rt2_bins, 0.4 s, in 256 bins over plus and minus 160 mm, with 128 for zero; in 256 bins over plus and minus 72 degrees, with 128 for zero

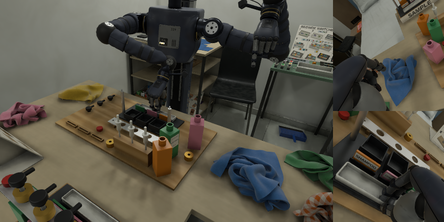R 434 83 836, 2 3 -100, 98 -21 1, 0, tips 14 40 124, 24 53 125, 6 53 125, -10 43 56, -22 42 51. L 412 450 1129, 0 0 -100, -100 0 0, 72, tips 15 12 123, 15 -105 124, 6 -44 74, -10 -40 67, -21 -38 60. Base. Camera 1227 435 1357, -80 -31 -52, -38 92 3

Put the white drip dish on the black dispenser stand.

0 127 128 129 128 128 128 251 127 112 134 130 137 131 128 136 131 128 128 128 128 128 128 150 115 126 128 128 128 129 128 115 129 128 144 129 128 128 128 128 128 128 128 128 128 128 128 128
